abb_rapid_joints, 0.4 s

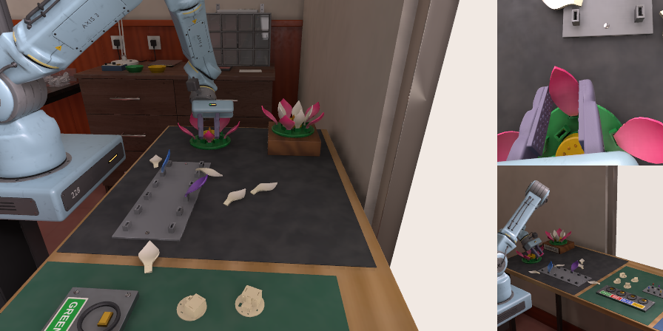R joints 0 50 48 119 -100 104 -40, 442 118 48, 11 -71 -70, -98 -17 3, 27. Torso joints 428. Camera 609 -618 324, -6 90 -44, 100 7 0
MoveAbsJ [-0.3,50.4,47.9,118.9,-100.4,104.1,-40.1], vmax, fine, tool0;
g_MoveTo 27.2;
Set_torso [428.2];

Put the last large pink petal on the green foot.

MoveAbsJ [-0.3,50.5,48.1,118.9,-100.0,103.7,-40.5], vmax, fine, tool0;
g_MoveTo 37.3;
